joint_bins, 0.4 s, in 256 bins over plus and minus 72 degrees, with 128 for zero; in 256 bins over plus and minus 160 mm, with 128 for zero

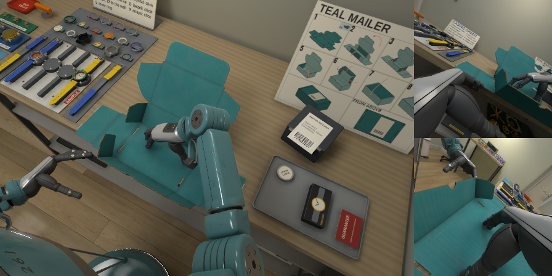R joints 46 13 -45 74 70 -77 -55, 461 -20 16, -7 3 -100, -3 100 4, 96, tips 16 -10 122, 21 105 125, 4 106 125. L joints -37 20 -11 114 -21 10 107, 301 142 10, 46 -85 -28, -88 -47 0, 96, tips 15 12 123, 21 -102 125, 4 -107 125. Torso joints 359. Base. Camera 208 -257 652, 47 21 -86, 47 -88 4

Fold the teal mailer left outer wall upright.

128 128 128 128 128 128 128 229 128 128 128 128 128 128 128 128 128 132 125 129 116 127 142 132 255 128 128 128 128 128 128 128 128 128 128 128 128 128
